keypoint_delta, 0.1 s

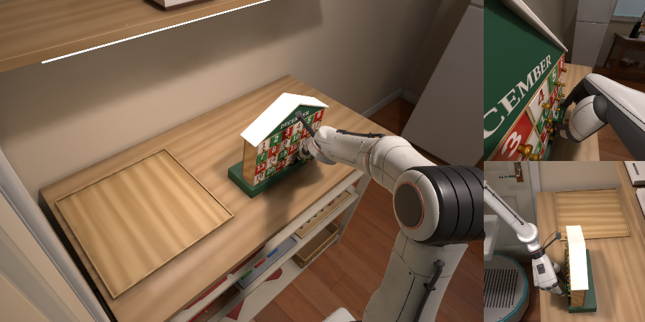R 268 758 819, -31 86 40, 79 0 61, 24, tips 18 35 177, 21 96 178, 9 64 89, -14 61 79, -31 59 72. Base. Camera 852, 4 71 71, 100 -6 0

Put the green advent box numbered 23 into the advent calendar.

R503501498496500498504500503t499499500i500502500m500500500r500500500l501500500 B500500500
